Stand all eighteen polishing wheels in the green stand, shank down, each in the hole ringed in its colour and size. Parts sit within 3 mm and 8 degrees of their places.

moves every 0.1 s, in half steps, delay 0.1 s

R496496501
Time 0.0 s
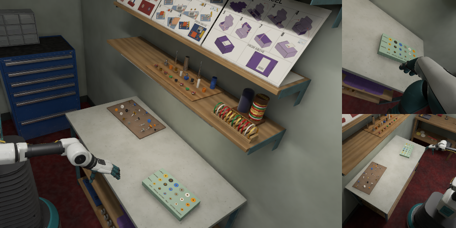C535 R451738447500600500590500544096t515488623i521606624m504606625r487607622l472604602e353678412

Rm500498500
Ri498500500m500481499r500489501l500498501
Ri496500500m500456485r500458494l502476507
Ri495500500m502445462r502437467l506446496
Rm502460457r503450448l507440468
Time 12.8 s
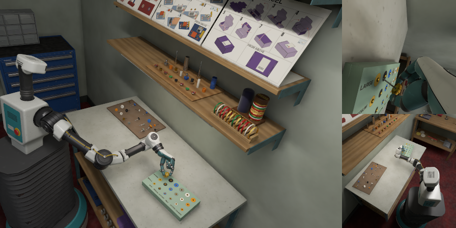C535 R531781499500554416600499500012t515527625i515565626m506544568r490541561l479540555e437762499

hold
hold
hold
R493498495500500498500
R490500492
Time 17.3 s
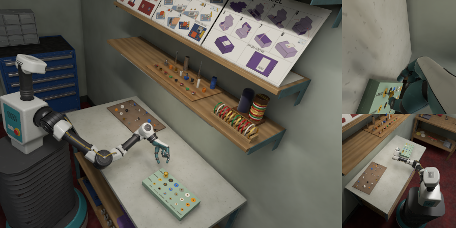C535 R522779528517565426594513533023t515521624i515573625m506543574r490540564l479539559e436765503

R451498632520446531500
R451498630520446531500r500500501
R451498632522446530500
R453498632522446530500
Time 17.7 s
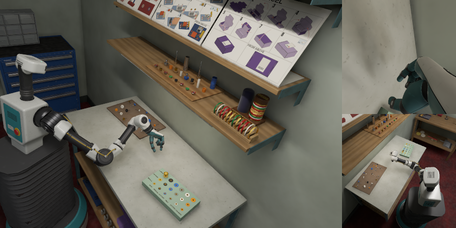C535 R514780551525577441575523562022t515521624i515573625m506543574r490540566l478539559e436768509

R455500630520448531500
R455500630520448531500
R455502630520446531500
R455500631522446528500
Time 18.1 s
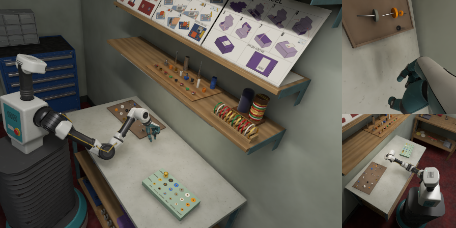C535 R505781578526589461543525587022t515521624i515573625m506543574r490540566l478539559e435771525

R455502630522446528500
R457502629520448529500
R457504629520448531500
R459502620520450529500
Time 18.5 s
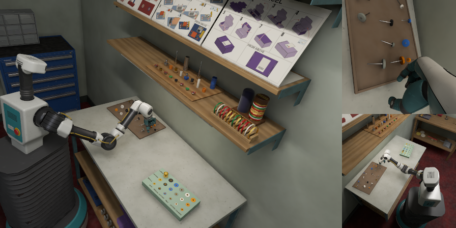C535 R496783607515598484500516599022t515521624i515573625m506543574r490540566l478539559e434766549

R461504612519454525500
R468502592516462519500
R474502575513470516500
R482500551509480513500
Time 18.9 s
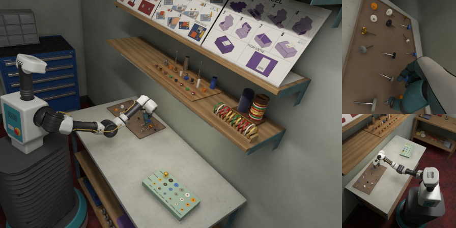C535 R489785627503600497471503596022t515521624i515573625m506543574r490540566l478539559e433754565

R486500531506486507500
R492498512
hold
hold
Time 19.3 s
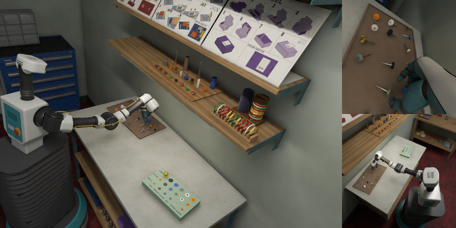C535 R488785632499600500465500594022t515521624i515573625m506543574r490540566l478539559e433748569

hold
R495512497500498500500t500505500i500496500
R493526497502496500500
R493536497t500505500i500495500
R495534497500496498500i500498500
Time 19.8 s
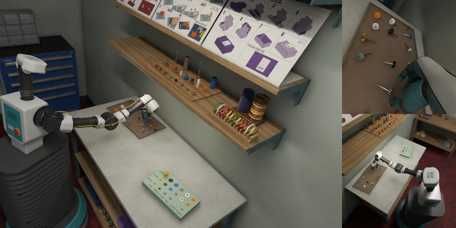C535 R488788632499600500464500593017t515524624i515570625m506543574r490540566l478539559e432748569

R496526499500498498500t500504499i501495499m500500498r500500498l501500498
R494514499t500502500i500498500m499500500r500500499l501500500
R495504497t500504499i500496499m500500498r500500498l500500499
Rt500501500i499500500m500500501r500500501l500500501
